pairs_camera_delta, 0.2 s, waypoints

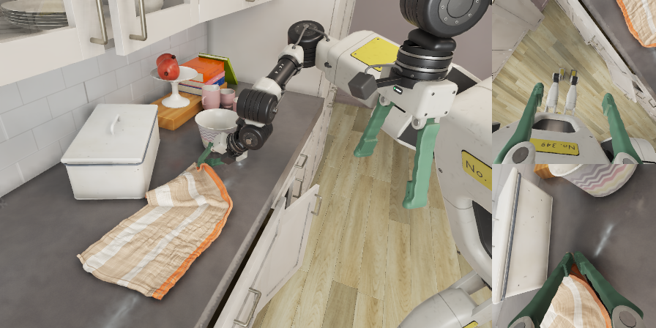R -135 -3 1065, -65 33 68, 75 36 55, 3. L 223 14 528, -2 83 56, -24 -55 80, 124. Camera 643, 6 -84 -55

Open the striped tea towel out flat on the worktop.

R: position x=+65 y=-3 z=+24 rotation rx=-13.5 ry=+14.0 rz=+17.2 grip=+3 | L: position x=+0 y=+0 z=+0
